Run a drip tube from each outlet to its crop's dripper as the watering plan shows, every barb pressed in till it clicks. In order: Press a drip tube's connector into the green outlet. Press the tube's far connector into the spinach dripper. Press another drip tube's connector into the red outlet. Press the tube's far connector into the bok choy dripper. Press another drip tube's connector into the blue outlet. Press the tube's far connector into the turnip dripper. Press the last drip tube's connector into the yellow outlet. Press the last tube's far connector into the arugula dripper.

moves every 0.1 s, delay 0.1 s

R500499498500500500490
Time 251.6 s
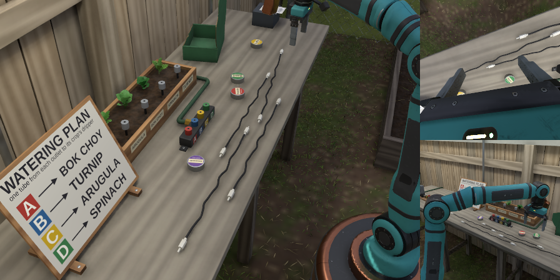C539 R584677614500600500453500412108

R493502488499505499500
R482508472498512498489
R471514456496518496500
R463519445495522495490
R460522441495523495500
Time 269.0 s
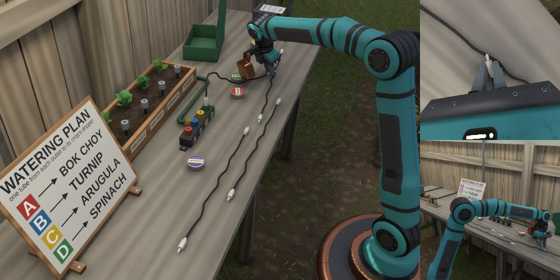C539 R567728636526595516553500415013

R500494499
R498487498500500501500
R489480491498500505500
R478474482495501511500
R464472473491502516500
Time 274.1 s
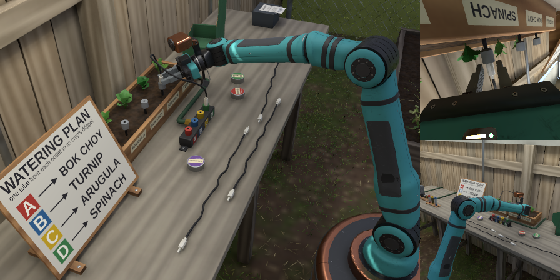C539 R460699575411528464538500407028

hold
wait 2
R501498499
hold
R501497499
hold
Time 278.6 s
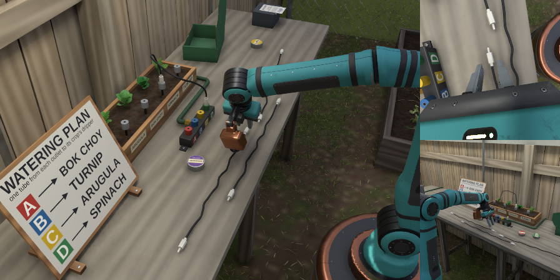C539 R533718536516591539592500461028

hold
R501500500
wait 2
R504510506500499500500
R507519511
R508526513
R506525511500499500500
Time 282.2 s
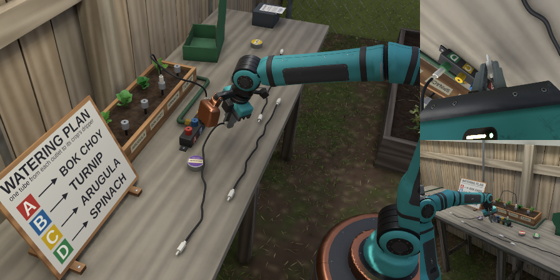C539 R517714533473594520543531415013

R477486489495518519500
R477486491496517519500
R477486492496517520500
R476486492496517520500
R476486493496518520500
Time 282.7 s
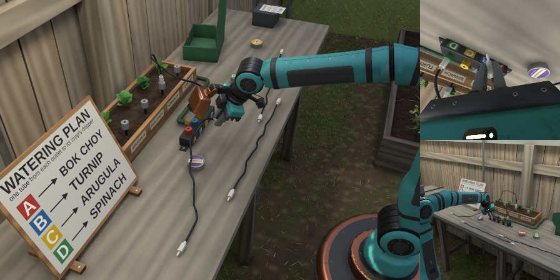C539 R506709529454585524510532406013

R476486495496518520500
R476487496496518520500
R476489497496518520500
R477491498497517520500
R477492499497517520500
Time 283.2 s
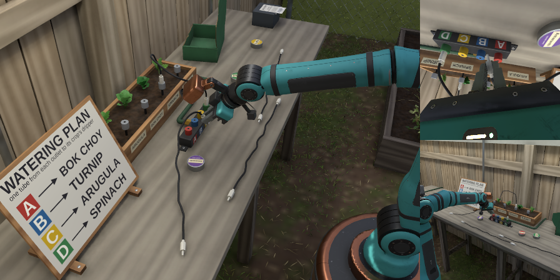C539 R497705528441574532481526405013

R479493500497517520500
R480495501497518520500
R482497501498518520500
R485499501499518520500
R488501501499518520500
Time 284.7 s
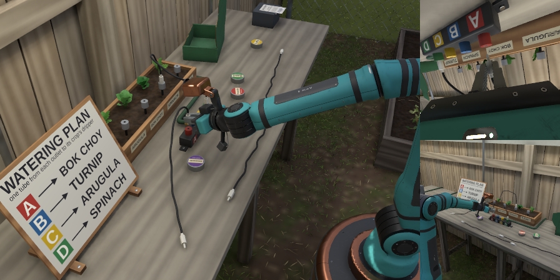C539 R485705528432541560434500425013

hold
hold
hold
R501504500
R501509499
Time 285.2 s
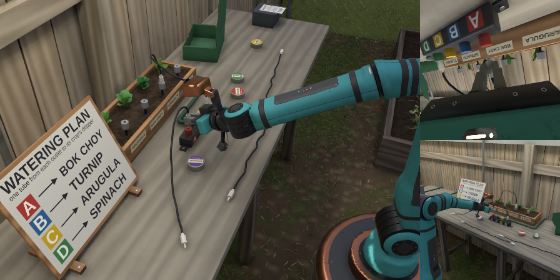C539 R485705528432541560434500425013

R501512499
R501512499
R501511500
R501511500
R501510500
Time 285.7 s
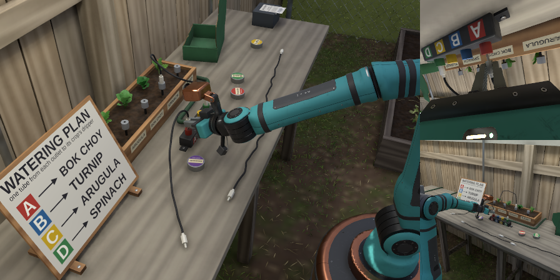C539 R485709528432541560434500425013

R501511500
R501512500
R501512500
R501512500
hold
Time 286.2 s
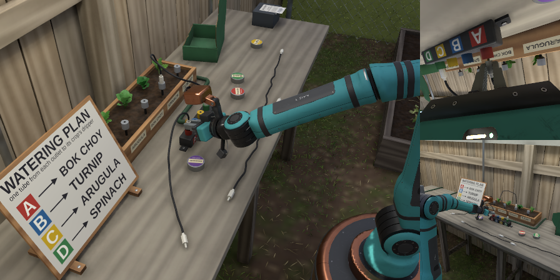C539 R485711528431539561434500425013

hold
hold
hold
hold
R501503500
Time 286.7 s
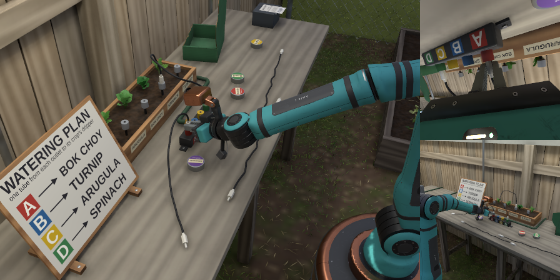C539 R485712528431539561434500425013

R501500500498500498515
R501499500
hold
hold
hold
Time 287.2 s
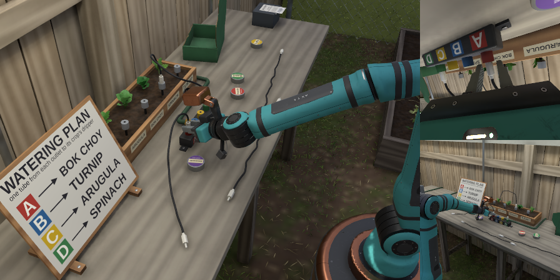C539 R485712528432541560434500425028

hold
hold
R508499494
R515498488499501500500
R525494479495504497500
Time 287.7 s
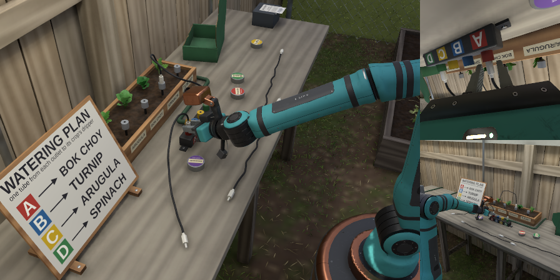C539 R487712527432542560434500425028

R531489473489507493500
R536483465484509490500
R539479456480510488500
R537479448479510487500
R532480441478509487500
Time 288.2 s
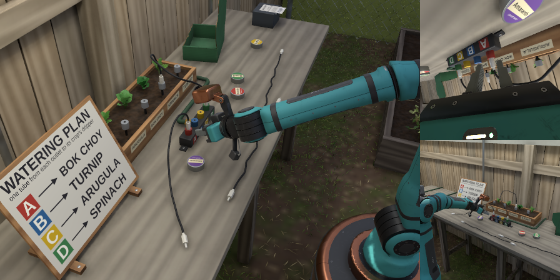C539 R500707513444560557425494434028

R523484436478509487500
R515489433478509487500
R504495430478509486500
R496500428478508486500
R487505427478508486500
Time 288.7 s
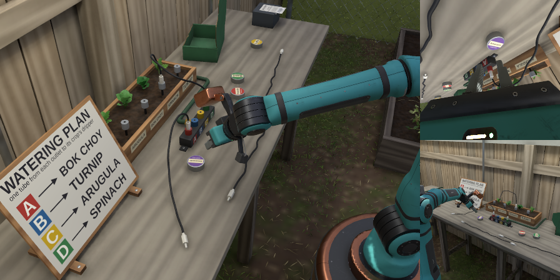C539 R505703487463583542416490446028

R482508426478508487500
R477512426478508487500
R475514427478508487500
R474515429477508487500
R474514432477508487500
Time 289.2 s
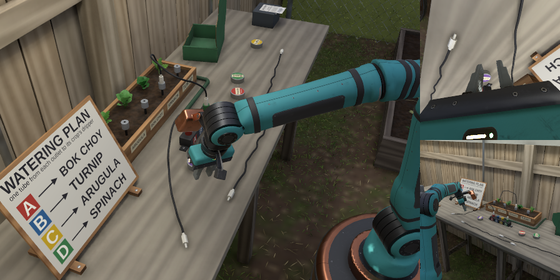C539 R496708458482597519410491458028

R477514436477508487500
R479513440477508487500
R484513447477508487500
R487512454477508488500
R492513464478508488500
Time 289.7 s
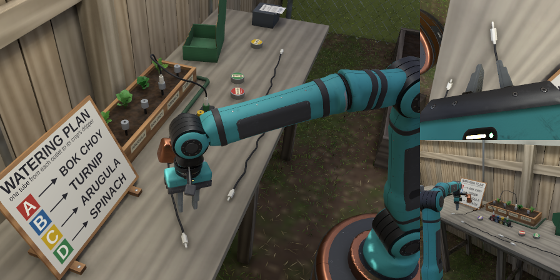C539 R488713435499599489405496471028

R495513474479508490500
R498510485485506492500
hold
R500501498
hold
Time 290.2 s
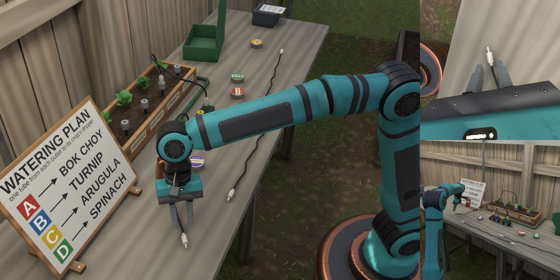C539 R486717428507595471402500478028

hold
hold
R503511496
R504522492
R505529490
R504527492
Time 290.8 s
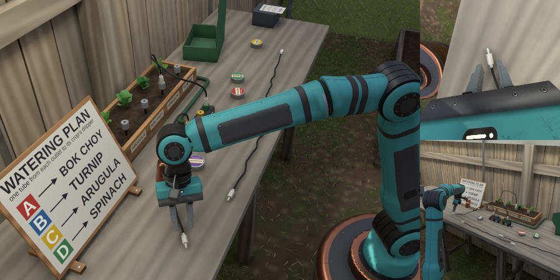C539 R487721427507595470402501478028

R503520496
R502513498
hold
R502502499
R502500500
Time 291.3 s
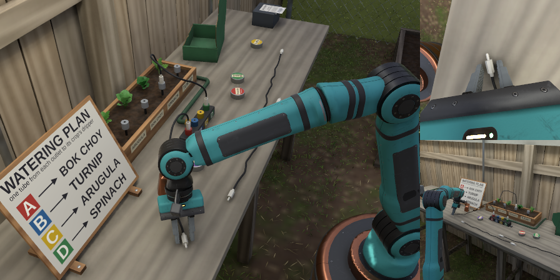C539 R487728425507595470402501478028

R502499500500500500472
hold
hold
hold
hold
hold
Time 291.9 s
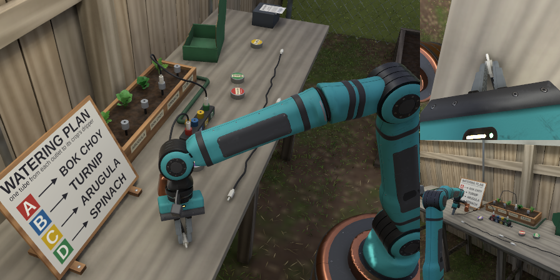C539 R487728425507595470402501478013

R501494500
R500487503
R497479515505499502500
R492473530510499505500
R486470547516498507500
R481468558520498508500
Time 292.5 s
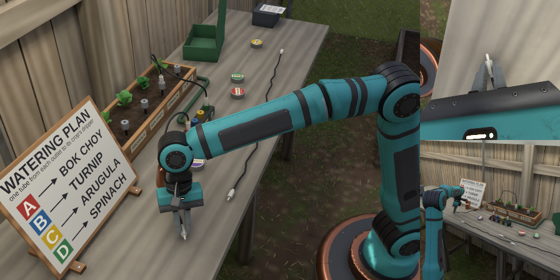C539 R484720434503598481403499477013

R477468565522498508500
R474467567523498508500
R472466568523498508500
R471466568523498508500
R470467568523498509500
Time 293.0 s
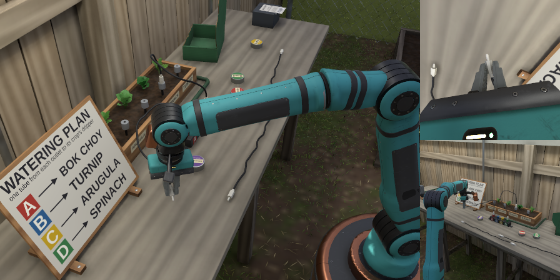C539 R474708460493599510404496473013

R469467568523498509500
R469468569524499509500
R469468570525499509500
R470470571526499509500
R471473572526498509500
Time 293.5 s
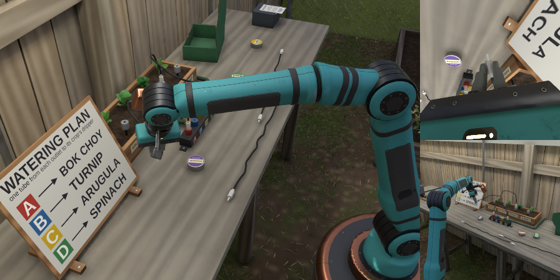C539 R463697484483591538405495470013

R473477574525498508500
R476480575525498508500
R479483576525499508500
R482486577525498508500
R484489577525498508500
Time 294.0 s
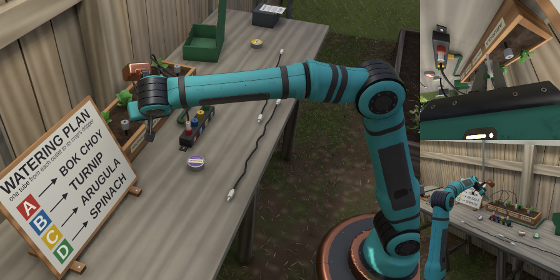C539 R453690514474572564406496467013

R486493577525498508500
R489496572525498508500
R492499566524498508500
R495502554524498507500
R497504541522498506500
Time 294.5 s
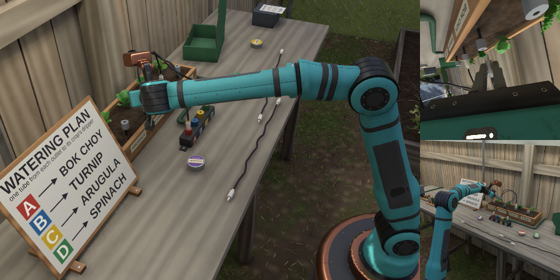C539 R449689543466542584407499463013

R499504525516498504500
R500502513
hold
R502498502501500501500
hold
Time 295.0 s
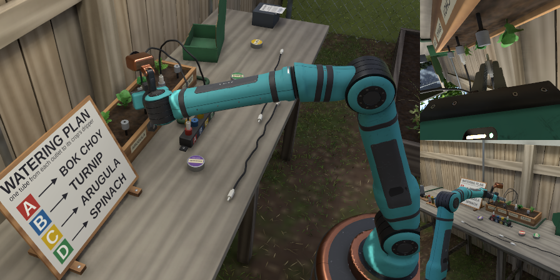C539 R448690548464532588408501462013

hold
hold
R501499501
R501501501
R501506501
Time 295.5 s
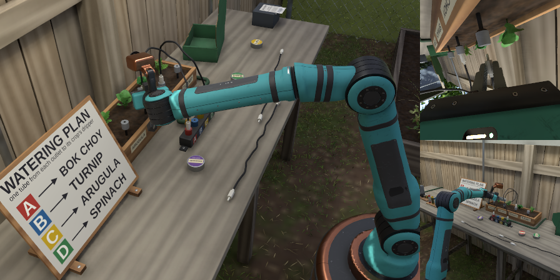C539 R448690548464531588408500462013

R502511500
R502513500
R502512500
R501510500
R501509500
